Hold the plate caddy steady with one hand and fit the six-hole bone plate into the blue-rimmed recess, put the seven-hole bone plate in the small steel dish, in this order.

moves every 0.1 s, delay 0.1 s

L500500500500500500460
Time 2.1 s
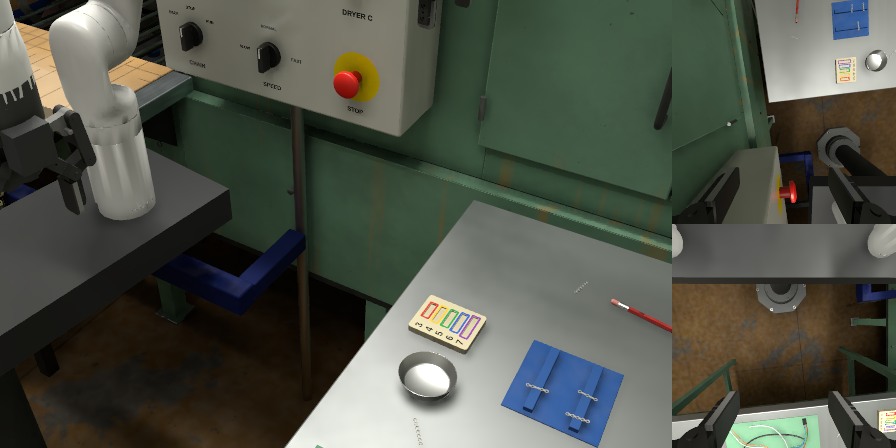C538 R428604379500600500561500579086e353508364 L534590475500600500439500421085e455510469

L504505496500500500460
L511512489500501500460
L518522481500502500500
L523528476499502499500
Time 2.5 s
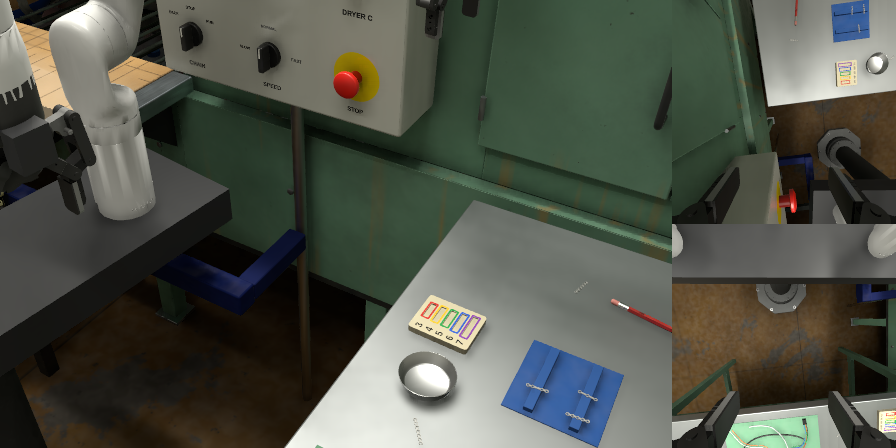C538 R428604379500600500561500579086e353508364 L537594472500600500438500422085e458511467

L527532473499502498460
L528532473499502498460
L528533471499502499460
L528533472499501498467
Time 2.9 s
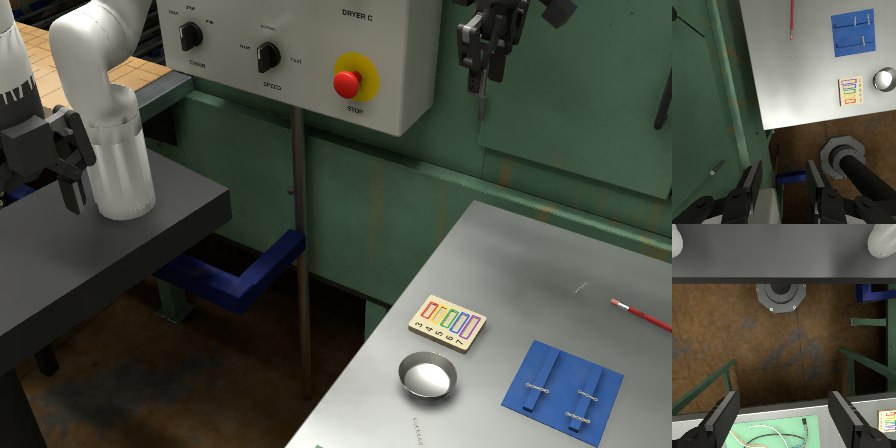C538 R428604379500600500561500579085e353508364 L549608460501600499436500423045e468519461

L527533472499502498500
L528531473499502498500
L528532472498502498500
L527533472
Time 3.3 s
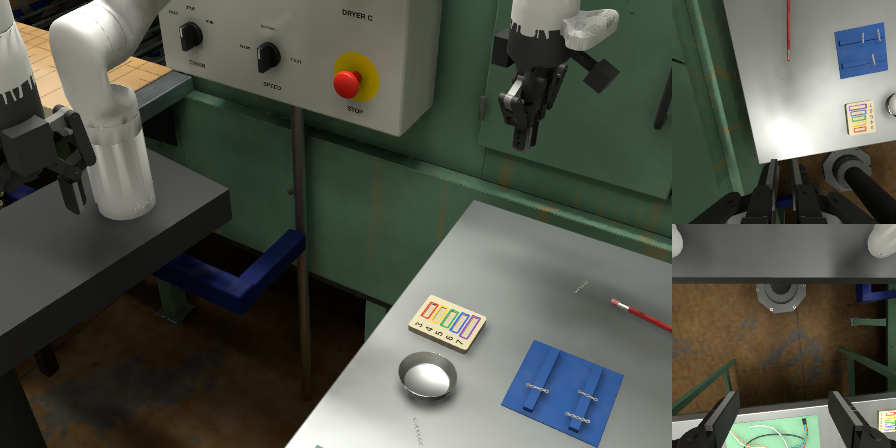C538 R428604379500600500561500579085e353508364 L561622448503600498434500425013e480530455

L528532473499502499500
L528533472499502499500
L528533473499502498500
L527533473498502498500
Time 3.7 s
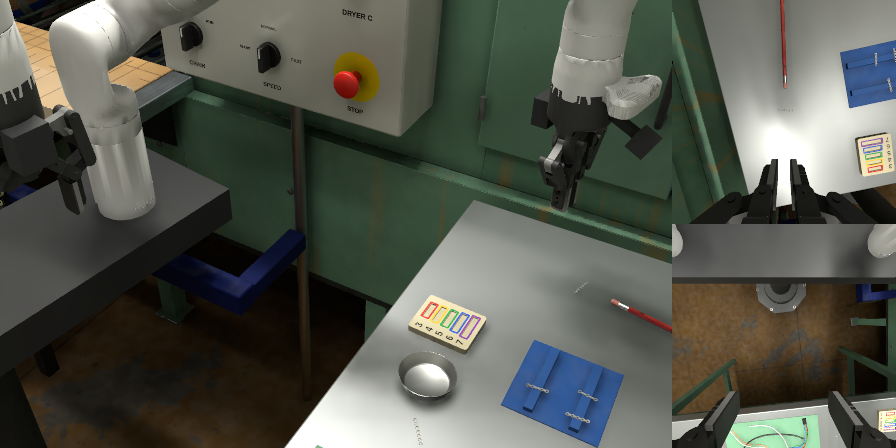C538 R428604379500600500561500579085e353508364 L573637435504600496432500427013e492546450

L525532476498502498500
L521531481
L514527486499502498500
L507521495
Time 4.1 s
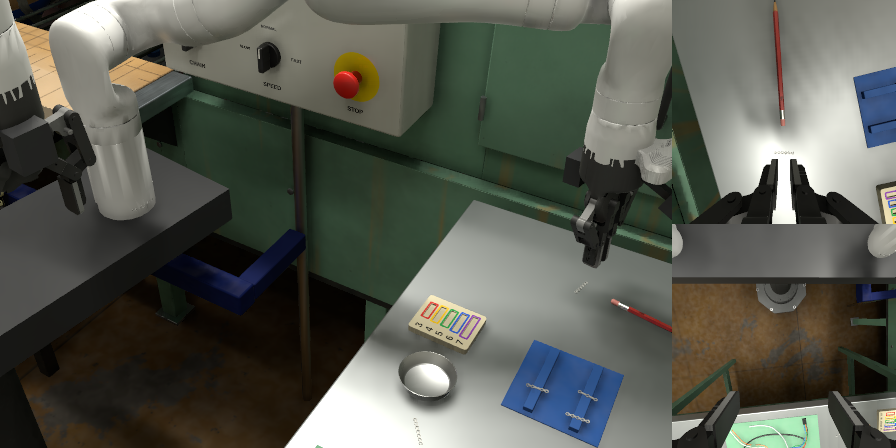C538 R428604379500600500561500579085e353508364 L583651425505600495430500429013e502566449

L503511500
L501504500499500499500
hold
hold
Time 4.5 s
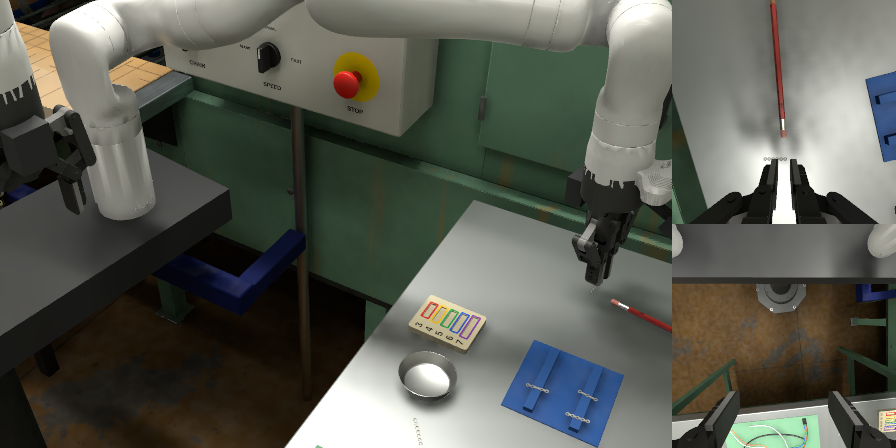C538 R428604379500600500561500579085e353508364 L584656425506600494429500430013e503569448

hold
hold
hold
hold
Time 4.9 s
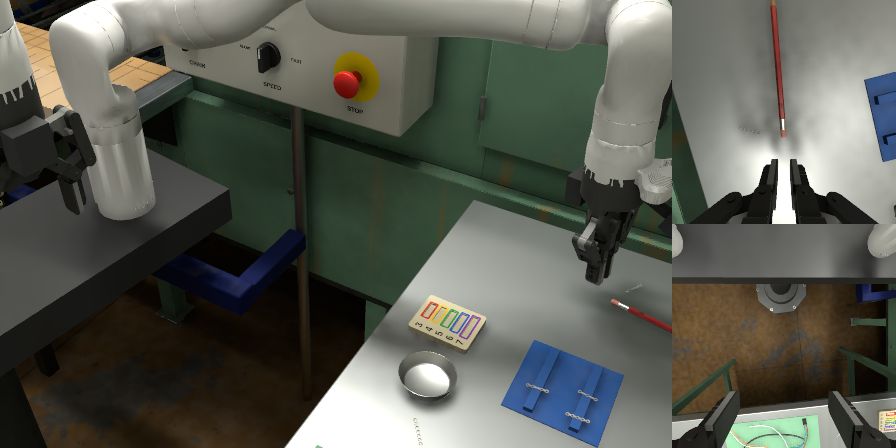C538 R428604379500600500561500579085e353508364 L584656425507600494429500430013e503568448

hold
L513495500496505496500
L526490499491510493500
L532490502490511493500
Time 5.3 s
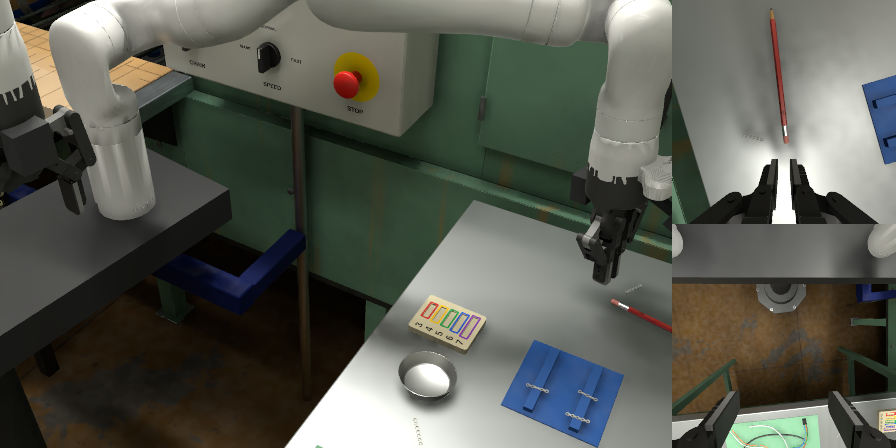C538 R428604379500600500561500579085e353508364 L588654424510599489425500434013e503568449

L532496500491510493500
L525502499491509494500
L514505500491509494500
L505509500493507495500
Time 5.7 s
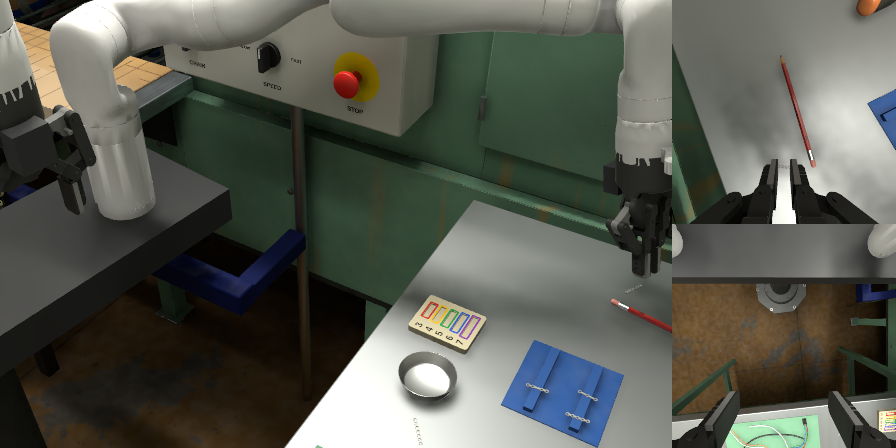C538 R428604379500600500561500579085e353508364 L600653424516595474416500446013e509574459

L500507499496504497500
hold
hold
hold
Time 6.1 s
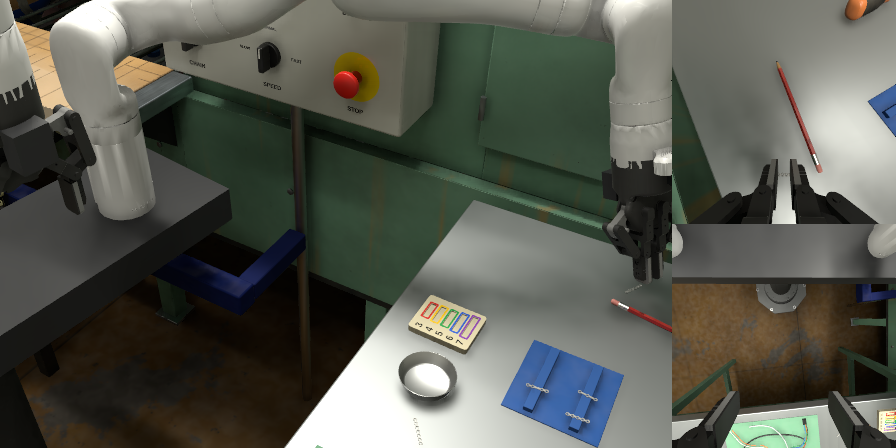C538 R428604379500600500561500579085e353508364 L600655424518593468413500451013e508570462

hold
L500501500
L500508499
L500515499
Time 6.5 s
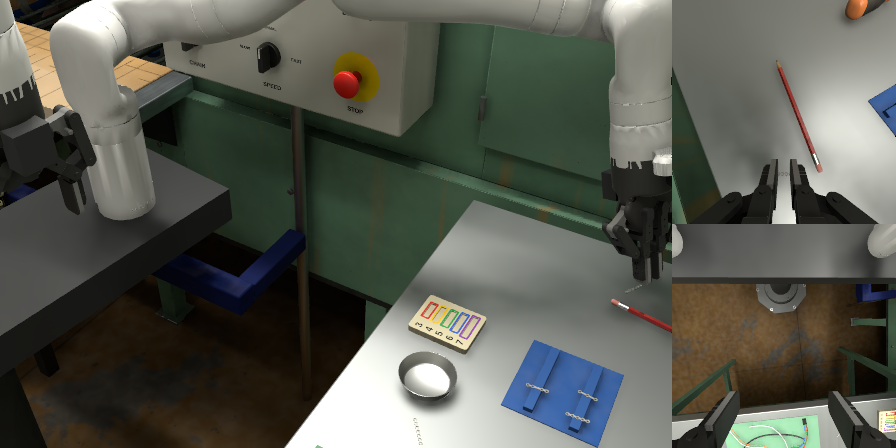C538 R428604379500600500561500579085e353508364 L600655424519593468413500451013e508570462

L499516499501500501500
L500510499
L501505499
L500505501
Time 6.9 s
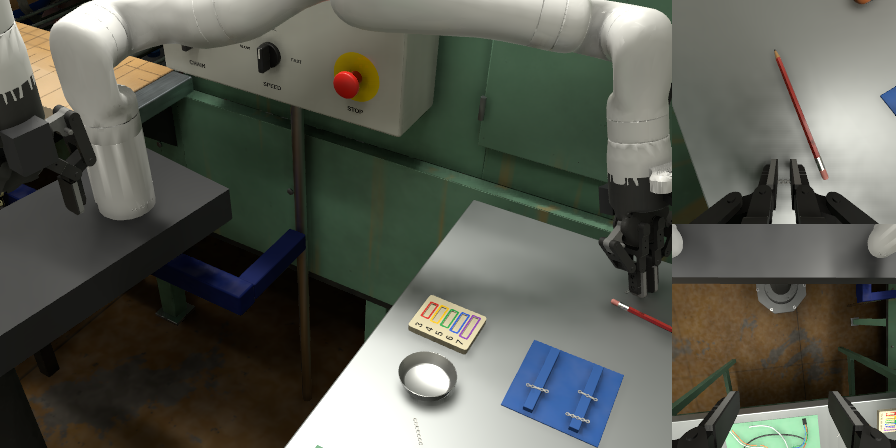C538 R428604379500600500561500579085e353508364 L600661424518593469413500451013e509573461

L499504503501499501500
L498502504502497502500
L498503505504491502500
L498503505505485503500
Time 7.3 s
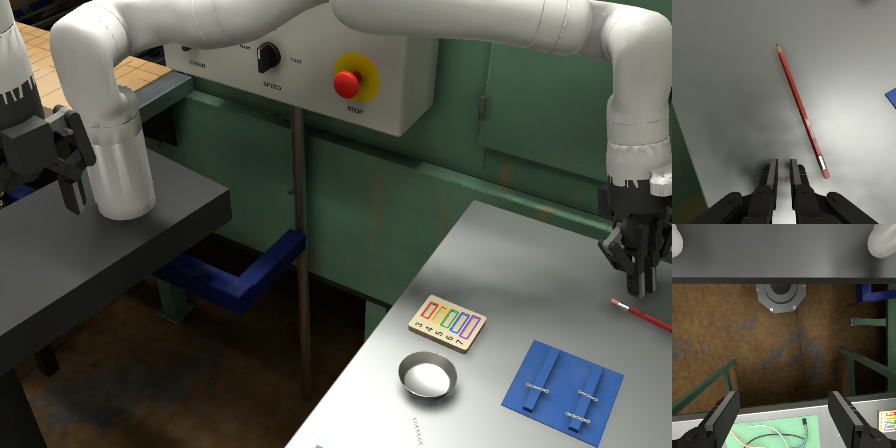C538 R428604379500600500561500579085e353508364 L600661425517594471415500447013e509574461

L497503505504482504500
L497503506504482504500
L497503506504482504500
L497503505503482503500
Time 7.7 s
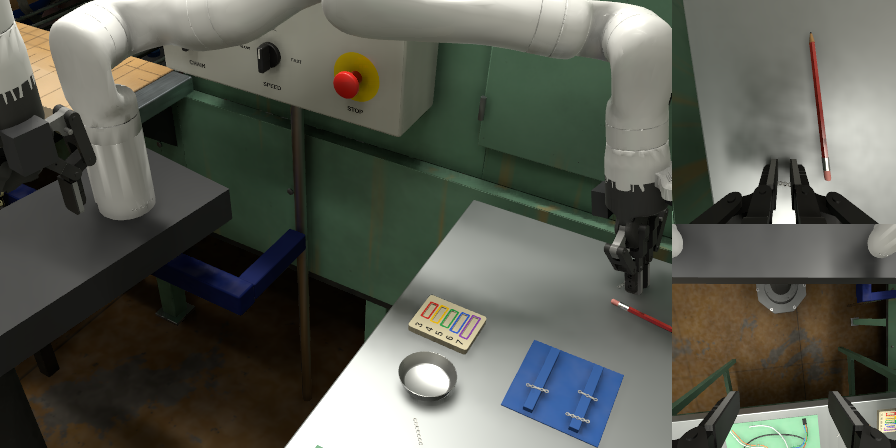C538 R428604379500600500561500579085e353508364 L599662427519597482432500427013e507572455

L495503505502484503500
L494503505502486503500
L494503505502490503500
L492502504502494503500
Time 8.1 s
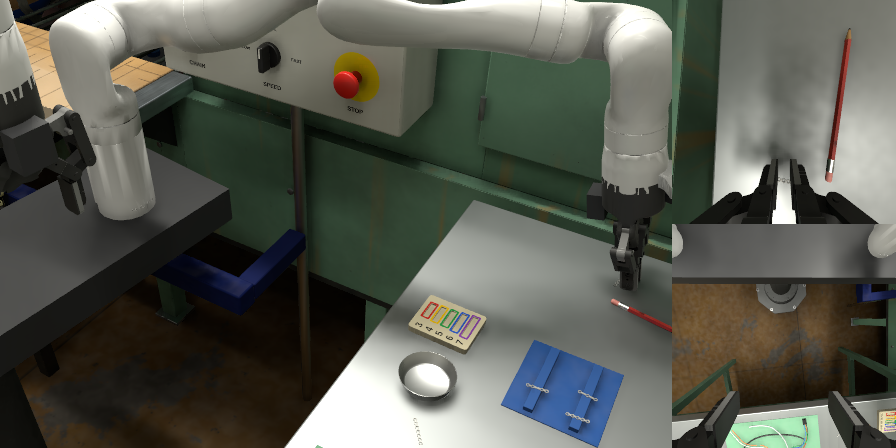C538 R428604379500600500561500579085e353508364 L597662428518598490451500413013e506573451

L492503506502496503500
L492503505501497503500
L492503505501496503500
L491503505502496503500
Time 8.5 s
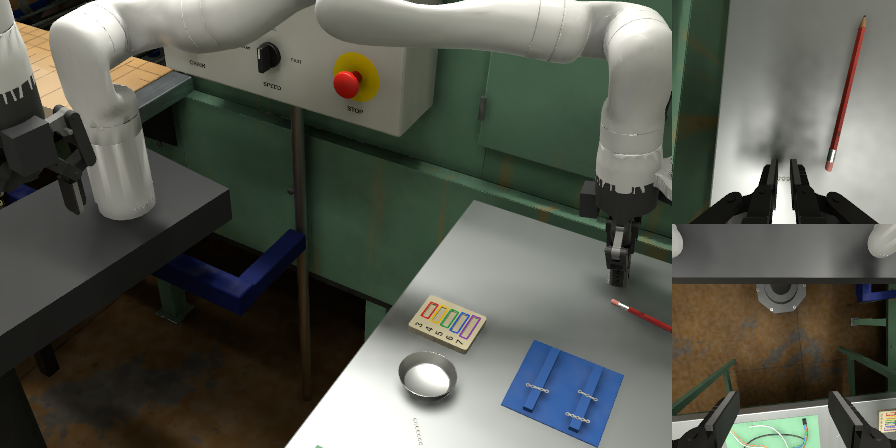C538 R428604379500600500561500579085e353508364 L594662430515599493456500410013e505572450

L491503504501496504500
L491503503501496504500
L491503504501496503500
L491503503501496503500
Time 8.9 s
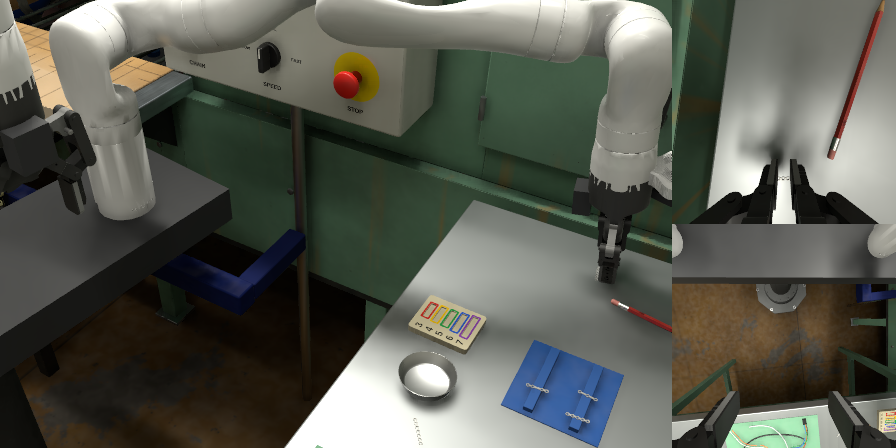C538 R428604379500600500561500579085e353508364 L591662432511599495462500407013e505573450

L491503504501496503500
L491502503501496502500
L490502503500496501500
L491502503500497500500
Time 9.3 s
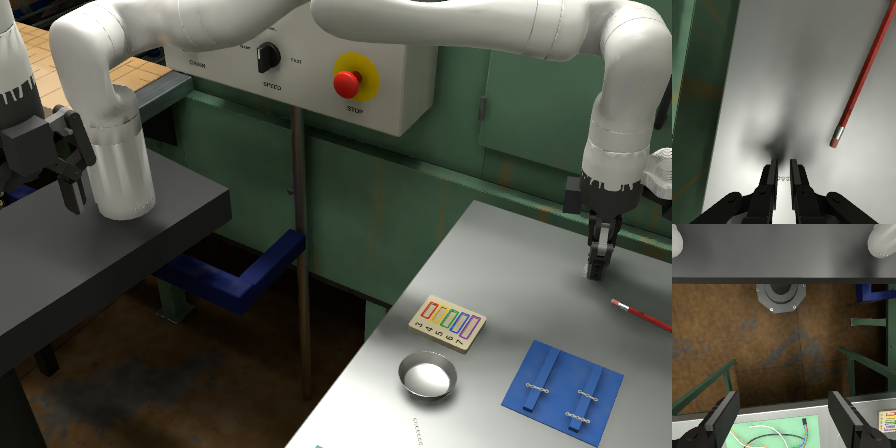C538 R428604379500600500561500579085e353508364 L587662434508600497468500405013e504571449

L491502503500496500500
L490502503500496501500
L490502503500496501500
L490502503500496500500
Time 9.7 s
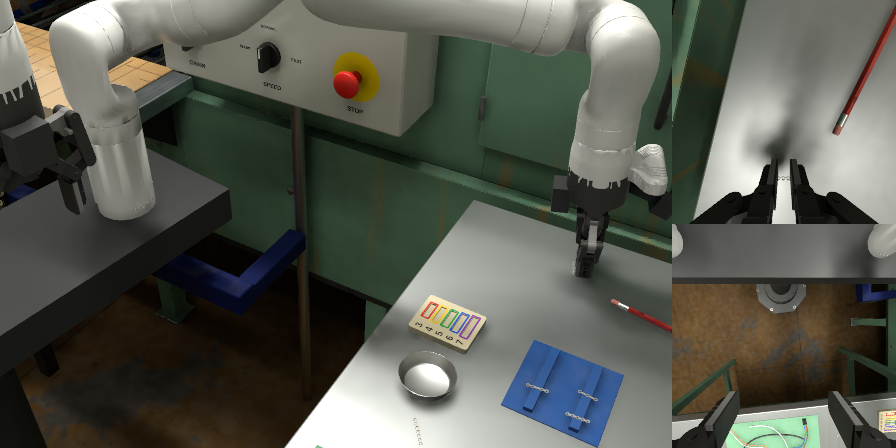C538 R428604379500600500561500579085e353508364 L583662435508600498474500403013e501565447

L490502502500496500500
L490502502500496500500
L490502501500496501500
L491502502500496501500
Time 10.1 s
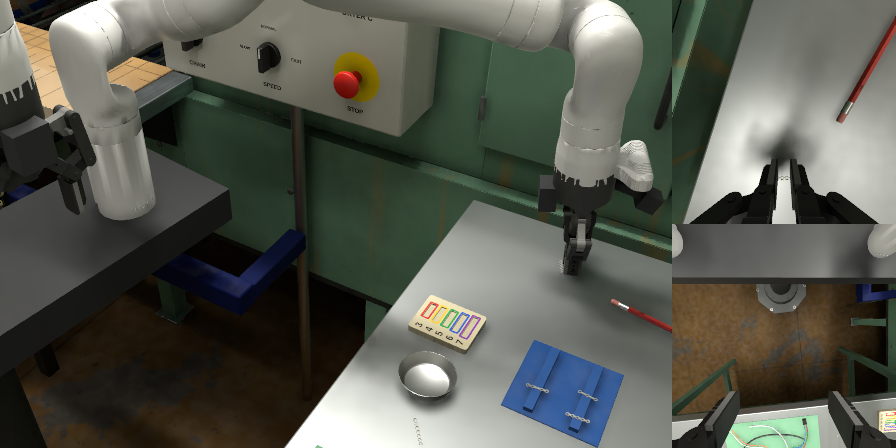C538 R428604379500600500561500579085e353508364 L579662436509600498480500402013e498560445

L490502502500496500500
L490502502500496500500
L490502501500496501500
L490502501500496501500
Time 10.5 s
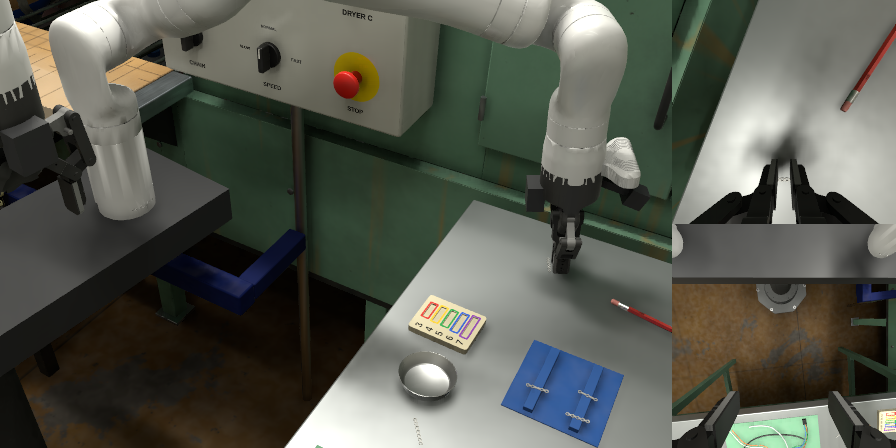C538 R428604379500600500561500579085e353508364 L576662437509600499486500401013e495556443

L490502501500496501500e493496492
L490502500500497501500e493498490
L490502500500498500500
L490502500500498500500
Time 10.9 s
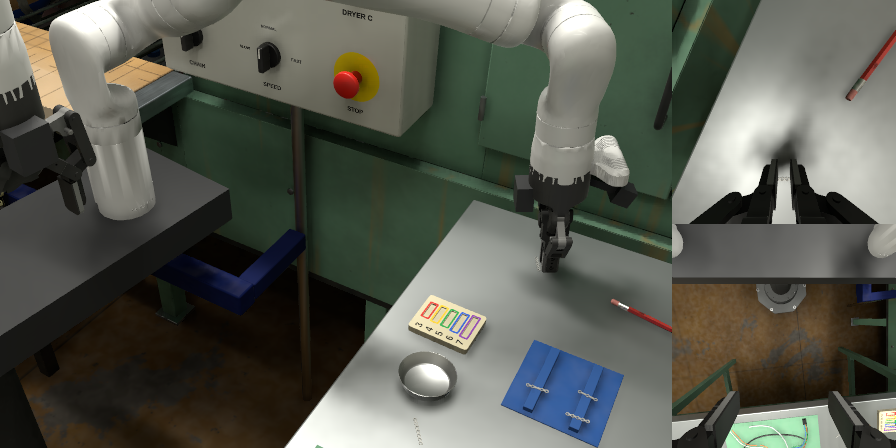C538 R428604379500600500561500579085e353508364 L572662438509600499492500400013e492554440

L490502500
L490502500
L489502500
L490502500e493497493
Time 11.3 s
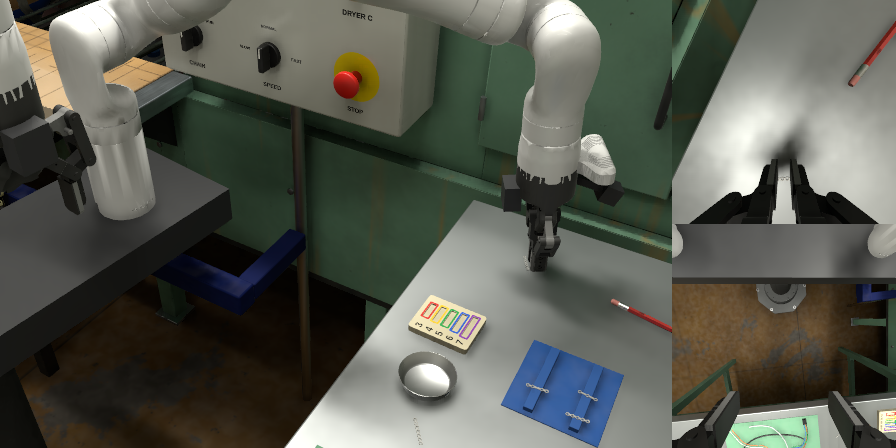C538 R428604379500600500561500579085e353508364 L568662438509600499493500400013e489551439

L489502500e492498491
L490502499e493498492
L490502500
L490502500
